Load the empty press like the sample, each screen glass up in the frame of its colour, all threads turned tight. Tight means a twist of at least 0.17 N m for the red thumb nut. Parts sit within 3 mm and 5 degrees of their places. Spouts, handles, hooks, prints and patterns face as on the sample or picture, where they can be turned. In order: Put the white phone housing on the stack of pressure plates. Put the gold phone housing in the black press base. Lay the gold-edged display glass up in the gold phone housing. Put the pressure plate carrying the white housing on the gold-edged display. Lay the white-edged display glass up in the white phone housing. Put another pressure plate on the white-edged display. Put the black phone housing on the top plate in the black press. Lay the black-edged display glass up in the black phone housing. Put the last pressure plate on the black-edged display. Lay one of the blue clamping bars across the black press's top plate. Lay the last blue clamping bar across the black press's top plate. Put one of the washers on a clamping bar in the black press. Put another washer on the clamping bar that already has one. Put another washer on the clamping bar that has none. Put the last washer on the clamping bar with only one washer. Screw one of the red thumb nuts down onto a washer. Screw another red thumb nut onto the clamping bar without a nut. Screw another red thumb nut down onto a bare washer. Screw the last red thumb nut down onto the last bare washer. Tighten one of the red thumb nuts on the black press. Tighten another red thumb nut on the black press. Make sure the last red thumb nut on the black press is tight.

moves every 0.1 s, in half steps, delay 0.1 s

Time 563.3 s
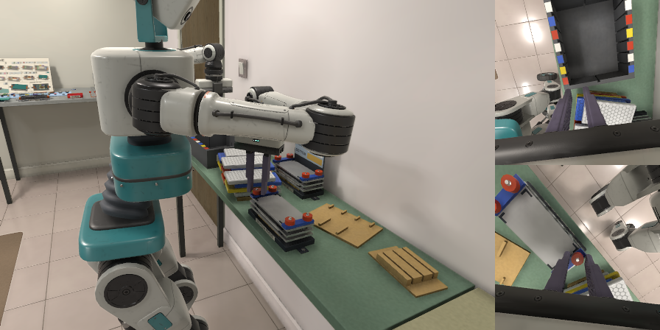C523 R508605463499600500404499528031e535538392 L469583557500600500590500544023e403530590

R500500500500420500489
R500500500500450500500
R500500500500478500500
hold
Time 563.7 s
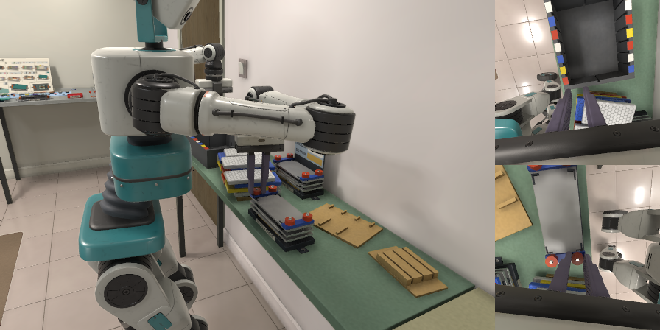C523 R508605463499600500402499478024e535537393 L469583557500600500590500544023e403530590

hold
R500500500500500500494
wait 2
R500500500500532500500
R500500500500568500500e501498496
R500500500500594500500
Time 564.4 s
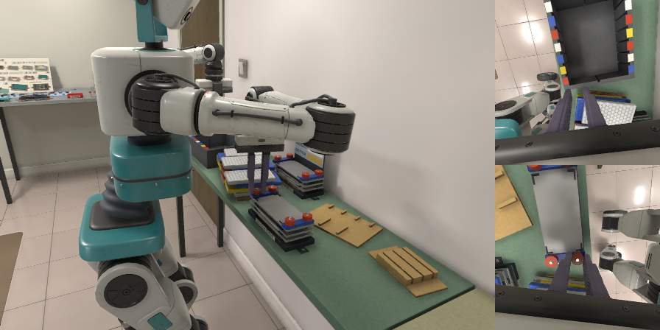C523 R508605463499600500401499486023e535537393 L469583557500600500590500544023e403530590

R500500500500608500500
R500500500500616500500
R500500500500618500500
R500500500500618500500
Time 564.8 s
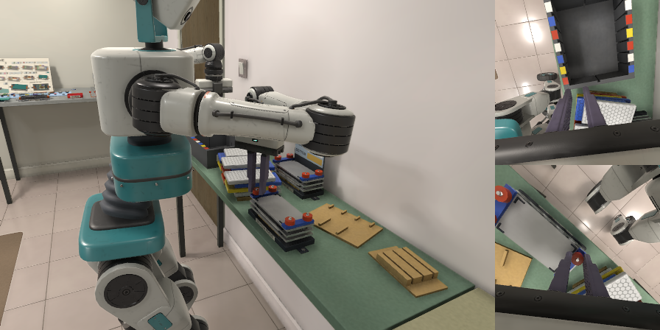C523 R508605463499600501419499559023e535538392 L469583557500600500590500544023e403530590

R500500500500618500500
R500500500500618500500
R500500500500618500500
R500500500500618500500e500502500
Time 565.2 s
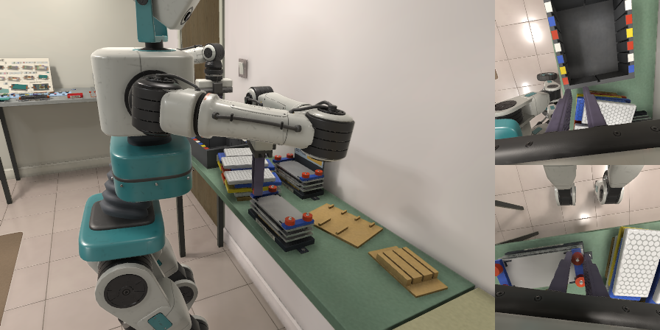C523 R508605463500600501495499600023e535540392 L469583557500600500590500544023e403530590

R500500500500618500500
R500500500500618500500
R500500500500618500500
R500500500498618501500
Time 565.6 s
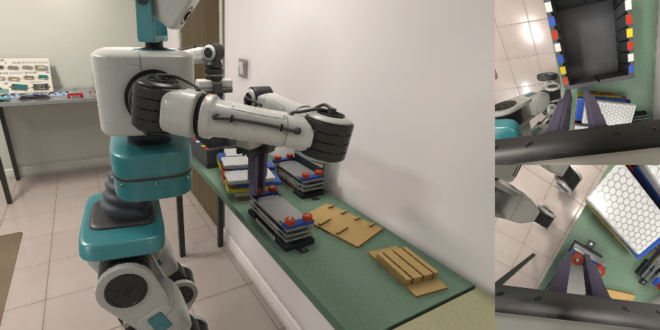C523 R508605463501600501574499567023e535542392 L469583557500600500590500544023e403530590

R500500500500618500500
R500500500500618500500
R500500500500618500500
R500500500500618500500e500504500
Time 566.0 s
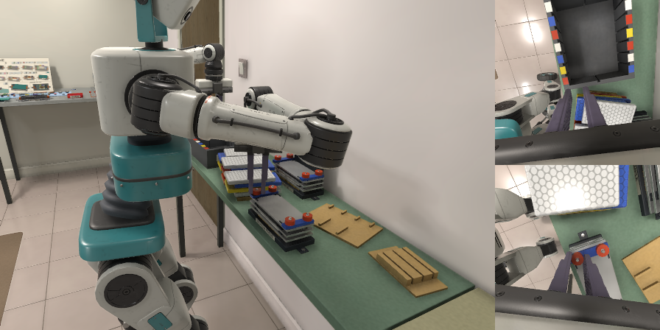C523 R508605463501600500599499485023e535544393 L469583557500600500590500544023e403530590

R500500500500618500500
R500500500500618500500
R500500500500618500500
R500500500500618500500
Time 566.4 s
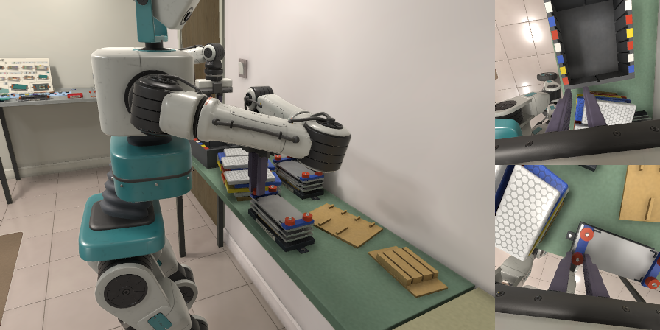C523 R508605463500600499551499414023e534546393 L469583557500600500590500544023e403530590

R500500500500618500500
R500500500500618500500
R500500500500614500510
R500500500500600500507
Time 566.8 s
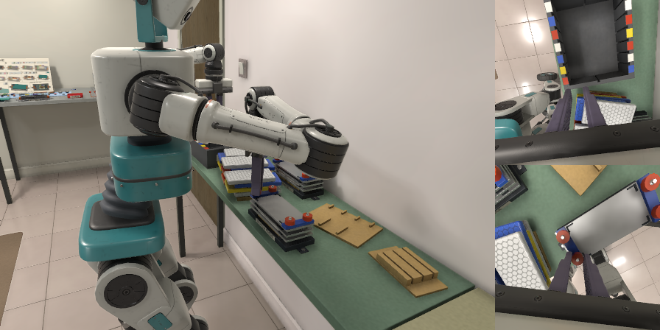C523 R508605463500600500466499406023e534550393 L469583557500600500590500544023e403530590

R500500500500580500500
R500500500500542500500
R500500500500502500500
R500500500500464500500
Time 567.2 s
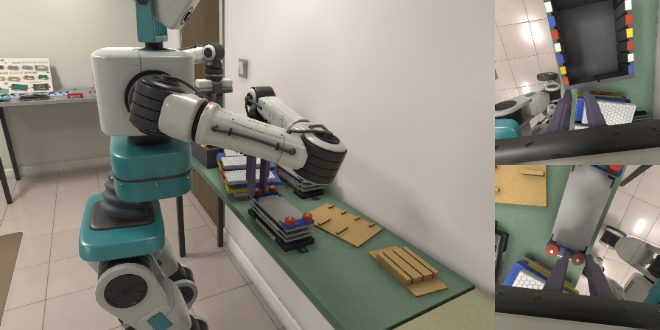C523 R508605463499600500421500439033e533552393 L469583557500600500590500544023e403530590

R500500500500436500500
R500500500500412500500
R500500500500396500500
R500500500500390500500e504480501
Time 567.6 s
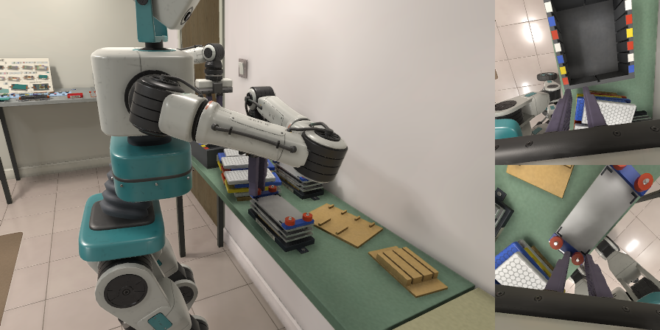C523 R508605463500600500454500411030e533550393 L469583557500600500590500544023e403530590

R500500500500388500500
R500500500500388500500
R499500498501390502500
R500500500501390502500
